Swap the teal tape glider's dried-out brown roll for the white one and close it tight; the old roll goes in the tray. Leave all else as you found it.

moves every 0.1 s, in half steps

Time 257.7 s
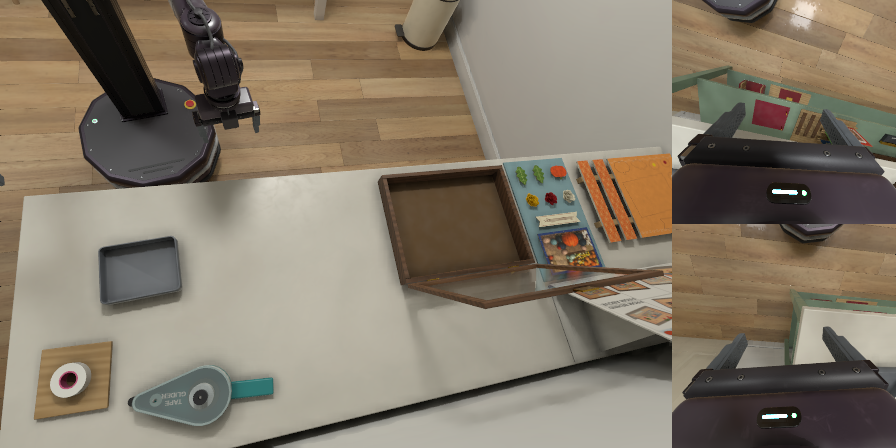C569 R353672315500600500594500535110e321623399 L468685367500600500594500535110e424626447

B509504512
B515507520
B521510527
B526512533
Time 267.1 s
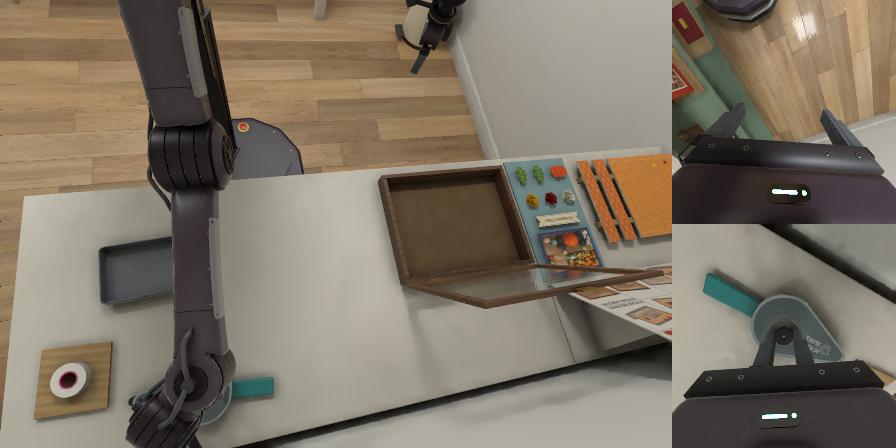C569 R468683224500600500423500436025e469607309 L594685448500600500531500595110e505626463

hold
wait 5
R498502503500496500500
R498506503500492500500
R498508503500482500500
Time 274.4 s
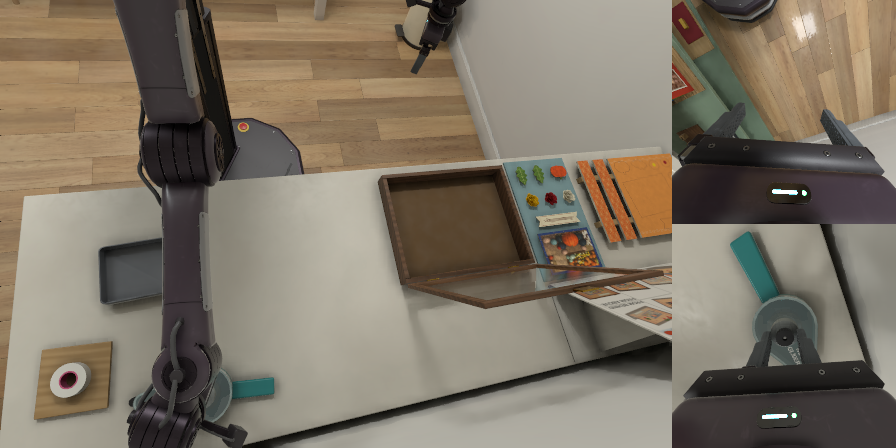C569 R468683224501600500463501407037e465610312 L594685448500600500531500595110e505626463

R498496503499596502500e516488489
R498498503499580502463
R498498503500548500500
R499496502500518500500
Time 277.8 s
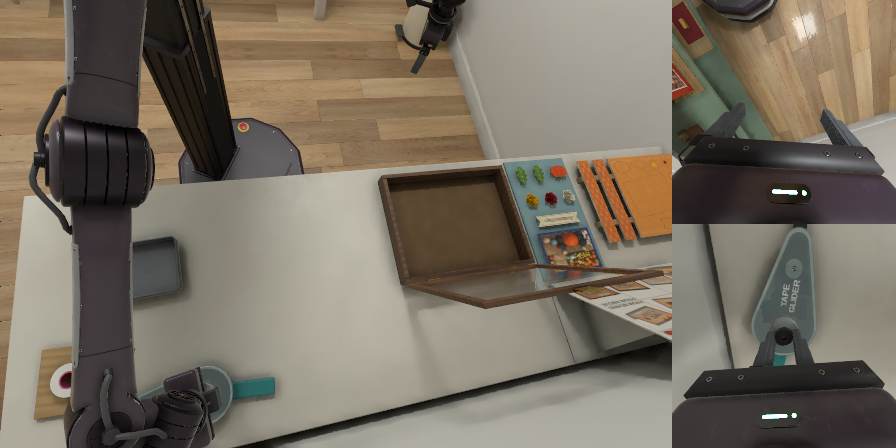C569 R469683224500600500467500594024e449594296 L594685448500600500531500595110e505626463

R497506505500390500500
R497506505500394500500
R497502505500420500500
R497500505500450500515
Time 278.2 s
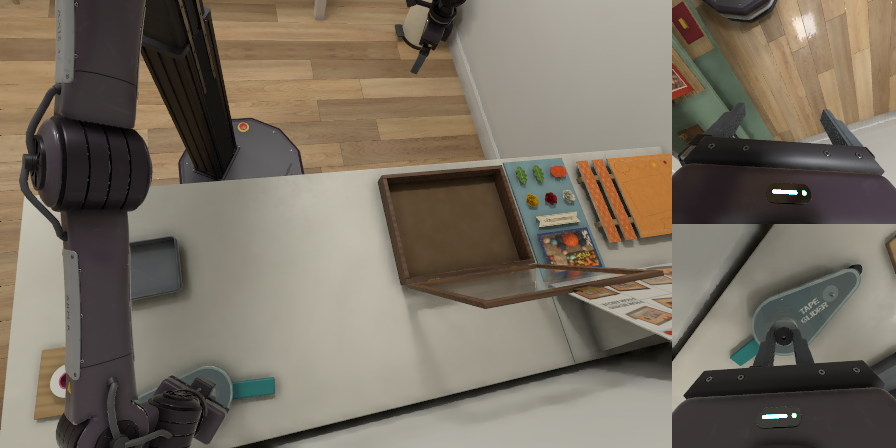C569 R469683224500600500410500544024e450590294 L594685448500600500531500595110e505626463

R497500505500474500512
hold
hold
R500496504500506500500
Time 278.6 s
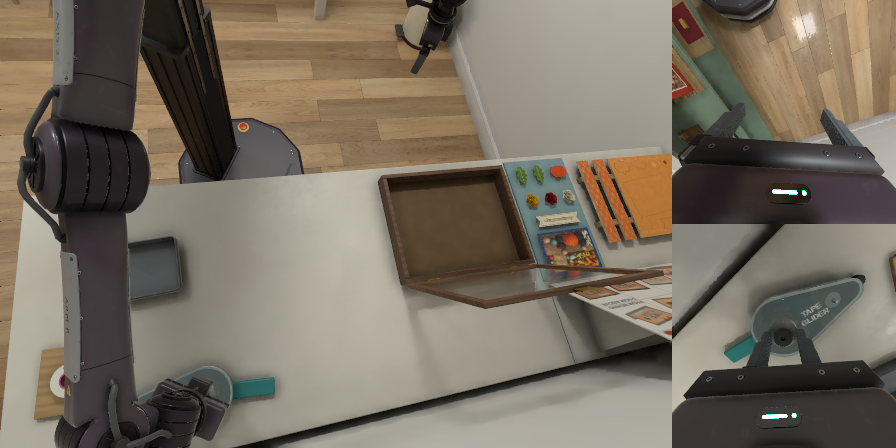C569 R468683224500600500408500538036e449590294 L594685448500600500531500595110e505626463

R498496503500534500500
R498496503500568500500e499512509
R498496503500590500500
R498498503500602500500
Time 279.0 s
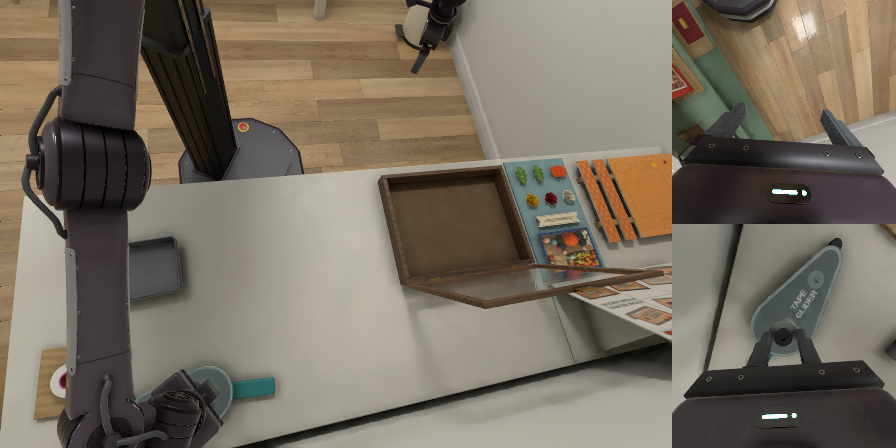C569 R468683224500600500441500581036e449592295 L594685448500600500531500595110e505626463

R499498502500606500500
R500498504499608502500
R500496504499608502500e502528520
R498498503500608500500
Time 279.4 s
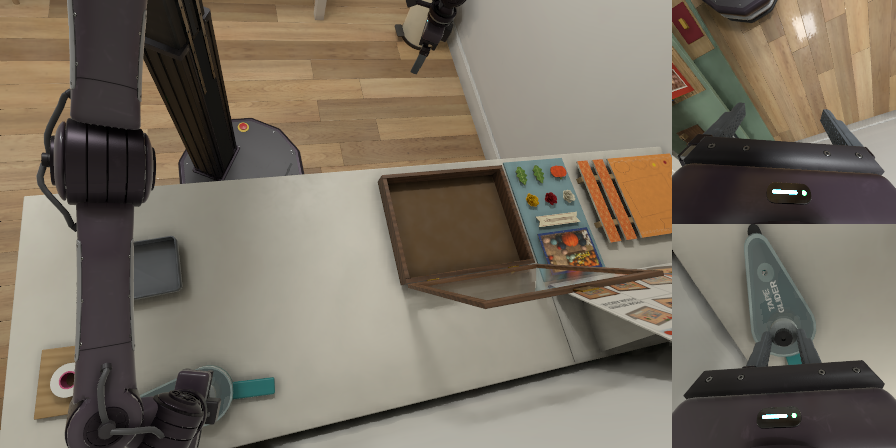C569 R468683224500600500520500598036e449597299 L594685448500600500531500595110e505626463

R498498503500608500500
R501498503498606499500
R501498503498606499500
R498498503500608500500
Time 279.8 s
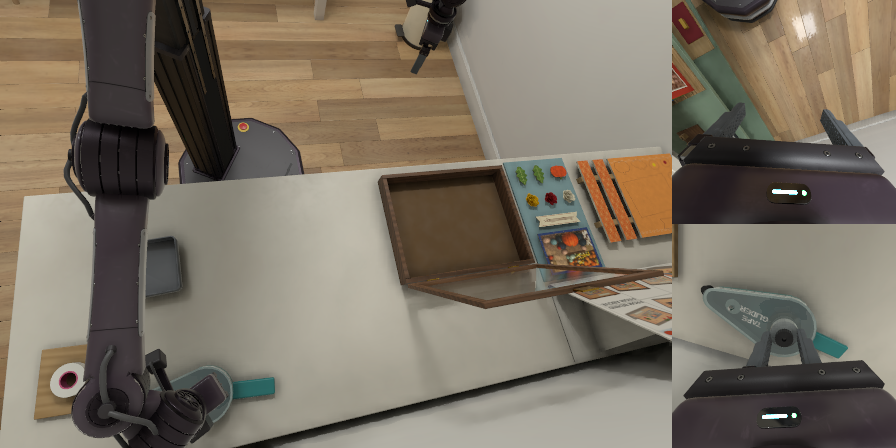C569 R468683224500600500586500551036e450603304 L594685448500600500531500595110e505626463

R498496503500608500500
R500498504500606500500
R501498503500606500500
R499498502500606500500
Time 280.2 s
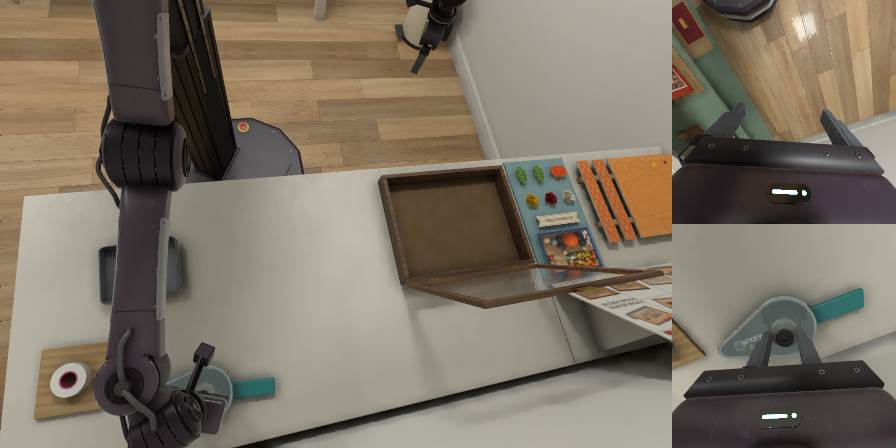C569 R469683224501600500596500471036e455609309 L594685448500600500531500595110e505626463

R499498502499606502500
R499498502499606502500
R499496502500606500500
R498498503500608500500
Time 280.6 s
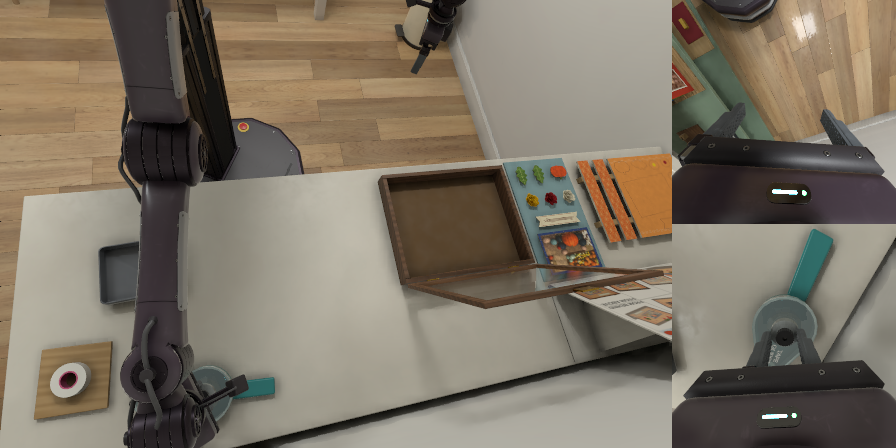C569 R468683224501600501543500410036e459611312 L594685448500600500531500595110e505626463

R499498502499608502500
R499498502499606502500
R498498503499606502500
R500498504500604500500
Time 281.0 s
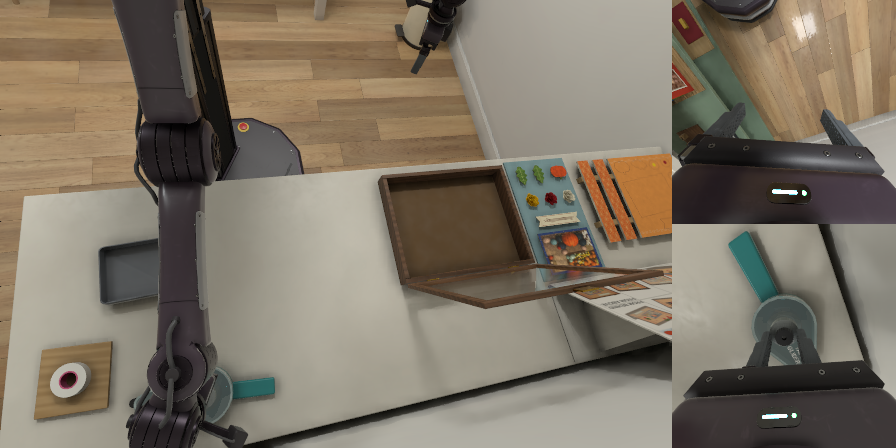C569 R468683224500600500463500407036e464611312 L594685448500600500531500595110e505626463

R500498504500596500500
R499496502499580502464
R497496501499546502500
R498496503500518500500
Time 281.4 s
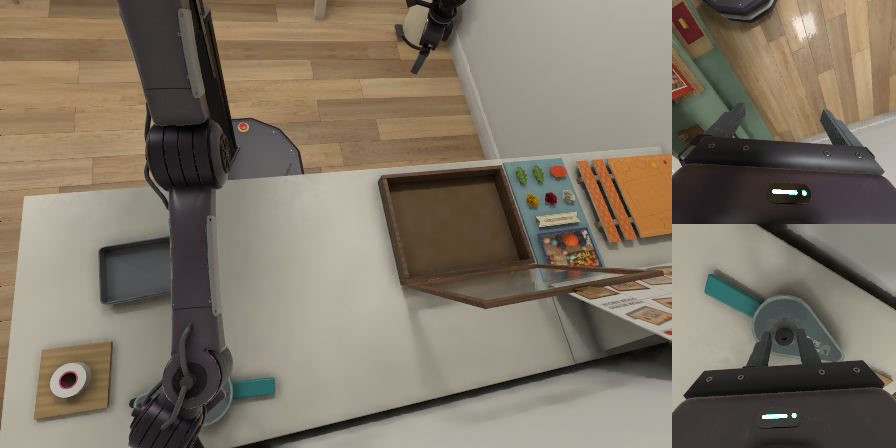C569 R468683224500600500423500436036e468608310 L594685448500600500531500595110e505626463

R498498503
hold
hold
hold
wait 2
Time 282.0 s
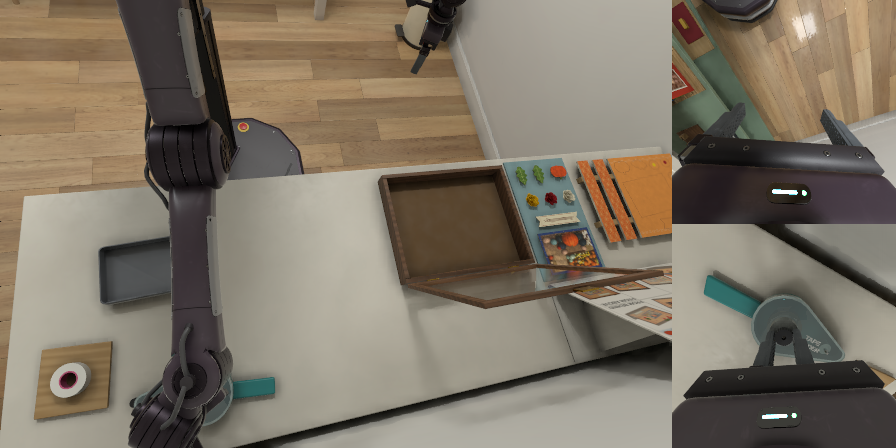C569 R468683224500600500423500436024e468608310 L594685448500600500531500595110e505626463

R499502502500492500500
R499504502500478500500
R499506502500442500500
R497506501500408500500
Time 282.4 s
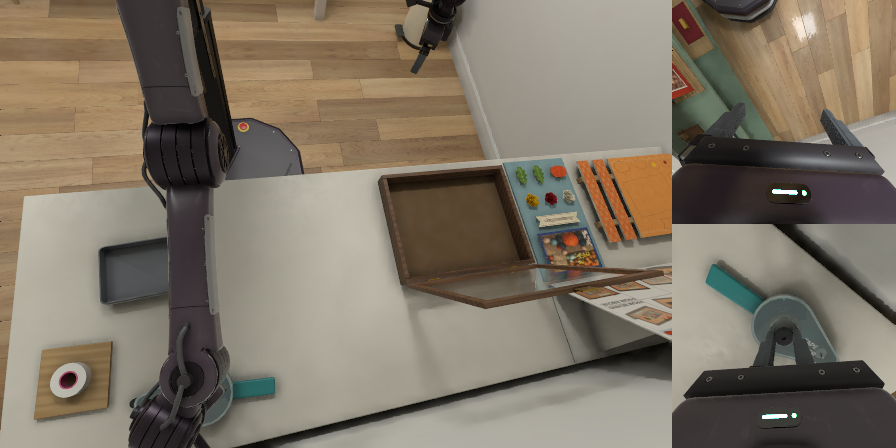C569 R468683224500600500439500421024e467609310 L594685448500600500531500595110e505626463

R497506501500394500500
R499506502500392500500
R499506502500390500500
R499506502500390500500
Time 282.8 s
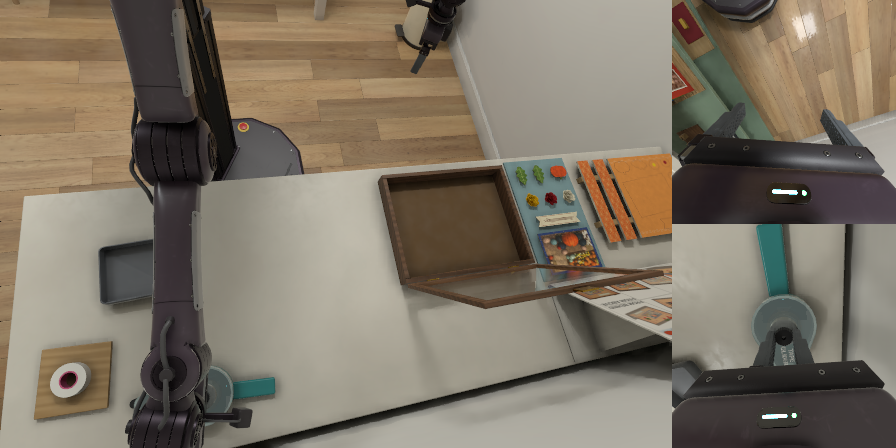C569 R468683223500600500515500401024e462610312 L594685448500600500531500595110e505626463

R499506502500390500500e474498496
R499506502500390500500
R498506503500390500500
R498506503500390500500
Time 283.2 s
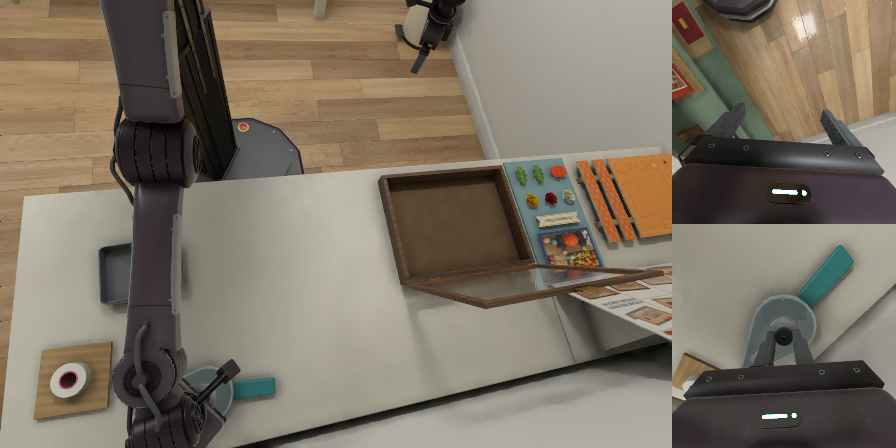C569 R469683223500600500583500444024e457610310 L594685448500600500531500595110e505626463

R500506504500390500500
R500506504500390500500
R500506504500390500500
R500506504500390500500e480468471
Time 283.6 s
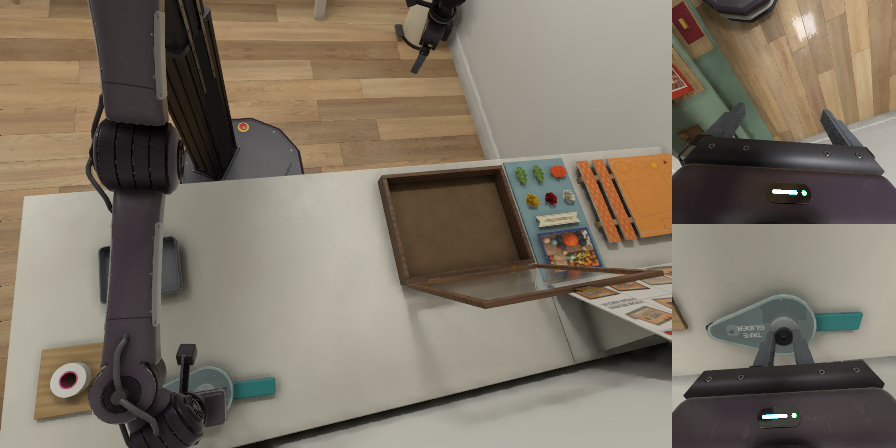C569 R469683223500600500599500514024e453606306 L594685448500600500531500595110e505626463

R500506504500390500500
R500506504500390500500
R499506506500390500500
R499506506500390500500
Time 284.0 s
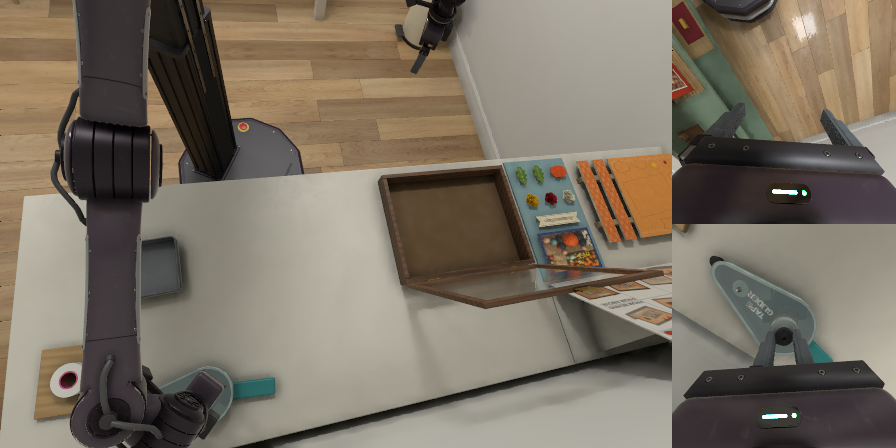C569 R469683223500600500548500588024e450598300 L594685448500600500531500595110e505625463

R499506506500390500500
R499506506500390500500
R497506505499390502500
R497506505499390502500
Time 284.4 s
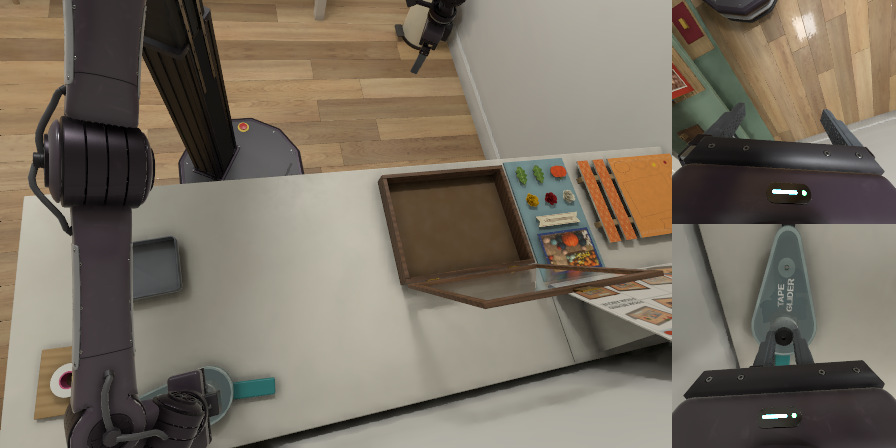C569 R469683223500600500467500594024e450593296 L594685448500600500531500595110e505625463

R497506505500390500500
R497504505500396500500
R497502505500420500500
R497500505500450500515
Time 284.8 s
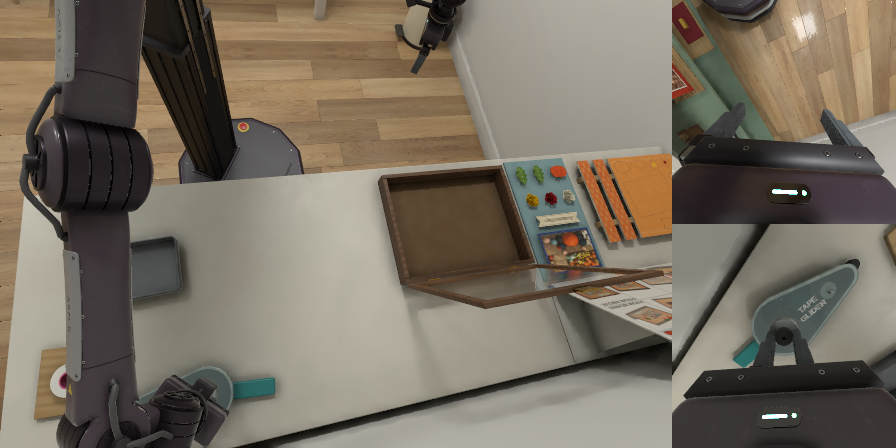C569 R469682224500600500412500548024e450589293 L594685448500600500531500595110e505626463

R497500505500474500512
hold
hold
hold
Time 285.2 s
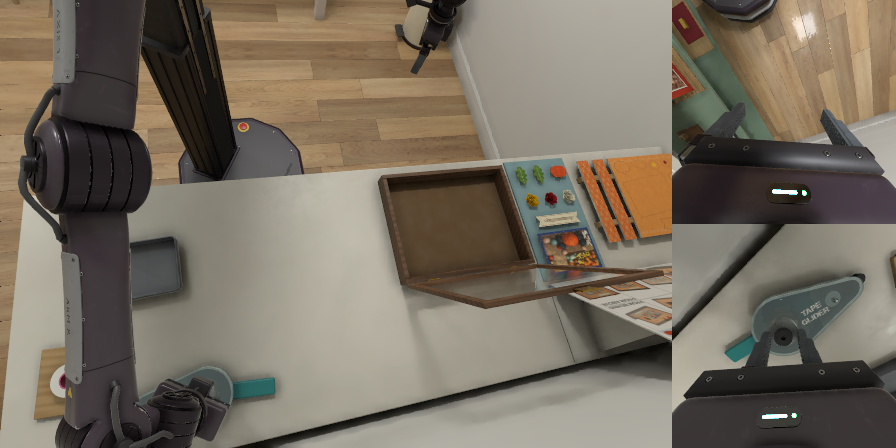C569 R469683224500600500407500538039e450589293 L594685448500600500531500595110e505626463

hold
R500496504500506500500e500506504
R499494502500534500500
R499494502500566500500
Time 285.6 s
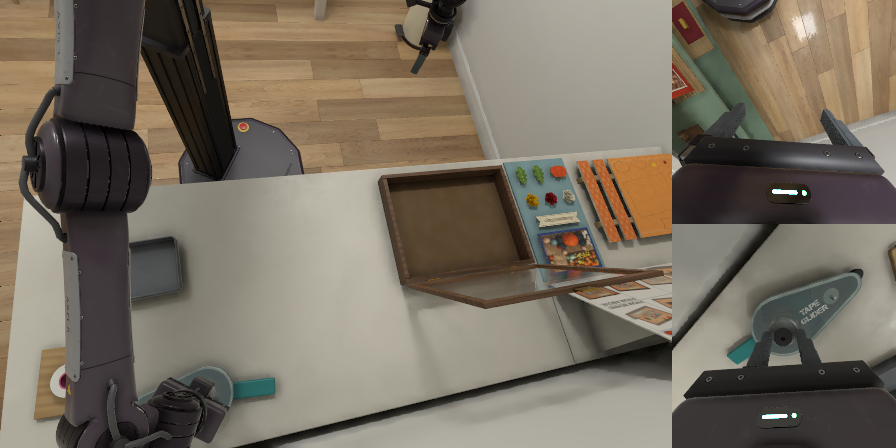C569 R469683223500600500412500548036e450590294 L594685448500600500531500595110e505626463

R499496502500590500500
R498498503499602502500
R498498503499606502500
R500498504498608499500e500524516
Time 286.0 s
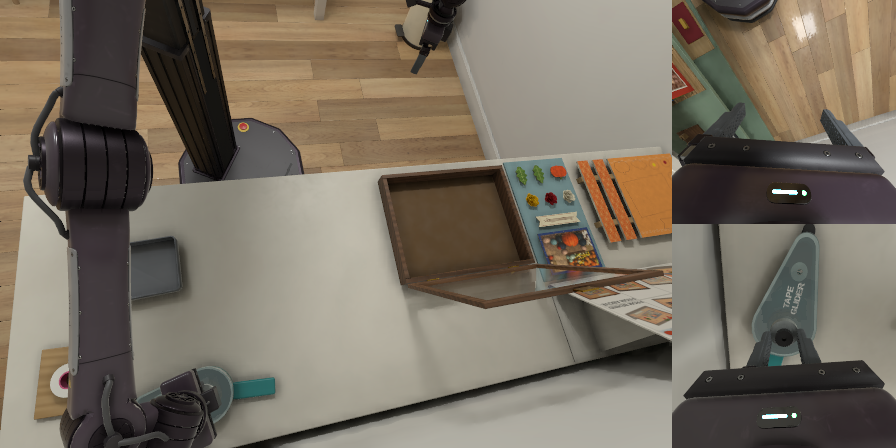C569 R469682223500600500468500595036e449593296 L594685448500600500531500595110e505626463

R500498504498608499500
R498496503500608500500
R498496503500608500500
R500498504500608500500
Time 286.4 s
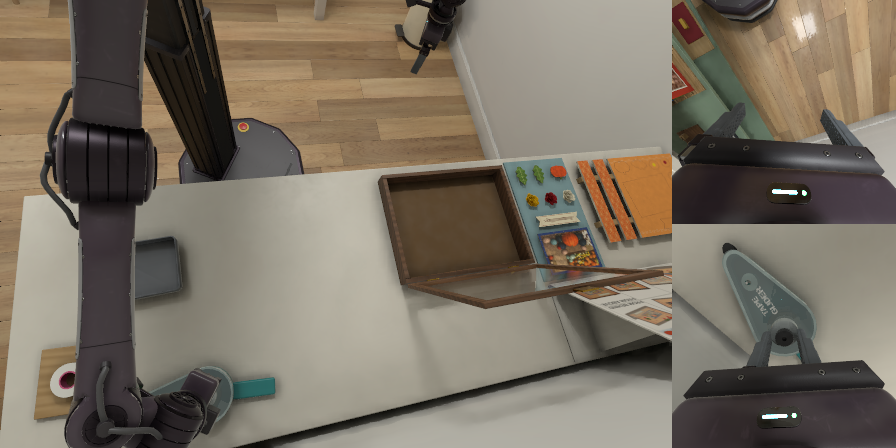C569 R469682223500600500549500587036e449598300 L594685448500600500531500595110e505625463

R500500504500608500500e513532524
R501498503500608500500
R500496504500606500500
R498496503498606499500
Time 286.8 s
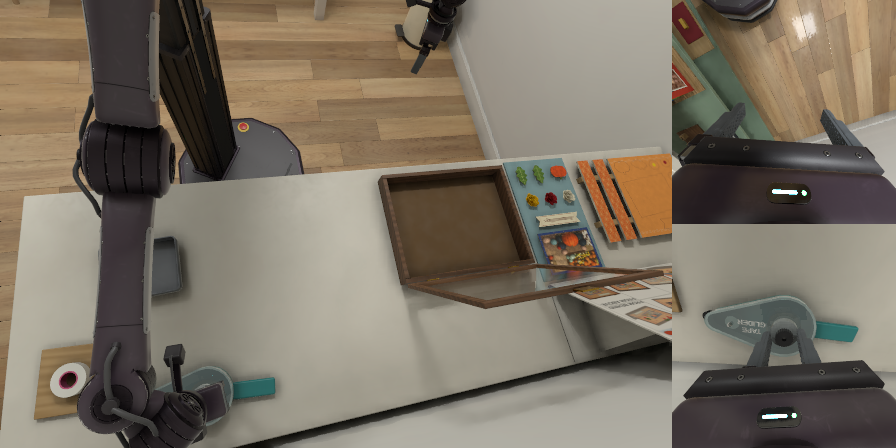C569 R469682223500600500597500523036e452605305 L594685448500600500531500595110e505626463

R499498502498606499500
R499498502500608500500
R499498502500608500500
R499498502499606502500
